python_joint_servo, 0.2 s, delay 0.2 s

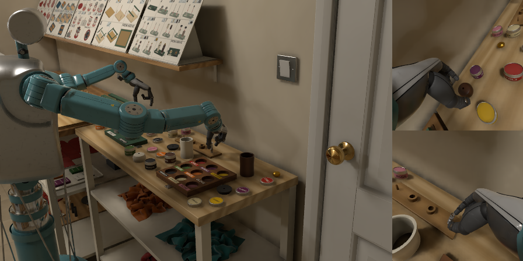R joints 72 42 -55 45 95 -55 -14, 665 -358 47, -6 38 -92, 99 15 0, 13, tips 15 27 124, 16 66 125, 6 44 74. L joints 67 29 -35 64 61 -71 -9, 664 240 85, -6 -14 -99, -90 43 0, 35, tips 14 -13 124, 15 -81 126, 6 -44 74. Torso joints 265. Base. Camera -211 -1596 656, 51 79 -34, 83 -55 -4
right.servo_j([1.261, 0.727, -0.954, 0.778, 1.662, -0.968, -0.242])
right.gripper.move(0.013)
right.move_thumb(0.015, 0.027, 0.124)
right.move_index(0.016, 0.066, 0.125)
right.move_middle(0.006, 0.044, 0.074)
left.servo_j([1.166, 0.511, -0.615, 1.120, 1.069, -1.240, -0.151])
left.gripper.move(0.035)
left.move_thumb(0.014, -0.013, 0.124)
left.move_index(0.015, -0.081, 0.126)
left.move_middle(0.006, -0.044, 0.074)
torso.move(0.265)
base.move(0.000, 0.000, 0.000)

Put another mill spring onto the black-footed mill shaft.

right.servo_j([1.232, 0.717, -0.950, 0.783, 1.659, -0.940, -0.245])
right.gripper.move(0.009)
right.move_thumb(0.014, 0.029, 0.125)
right.move_index(0.015, 0.065, 0.126)
left.move_thumb(0.015, -0.013, 0.124)
left.move_middle(0.006, -0.044, 0.073)
